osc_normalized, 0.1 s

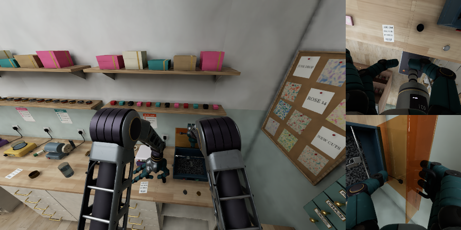R 951 -98 370, 71 1 -70, 70 0 71, 107, tips 0 -69 232, 37 66 234, 0 66 234, -37 66 234. L 587 198 223, -3 12 -99, 18 -98 -13, 28, tips 0 30 208, 37 -164 207, 0 -27 211, -37 -164 207. Camera 69 11 1116, 86 8 -51, 9 -100 0

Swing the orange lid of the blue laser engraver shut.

[-0.143, -0.003, -0.023, 0.003, 0.018, 0.009, -0.05, 0.000, 0.000, 0.000, 0.000, 0.000, 0.000, 0.000, 0.000, 0.000, 0.000, 0.000, 0.000, -0.003, 0.000, 0.002, 0.000, 0.000, 0.000, 0.72, 0.000, 0.000, 0.000, 0.000, 0.000, 0.000, 0.000, 0.000, 0.000, 0.000, 0.000, 0.000]
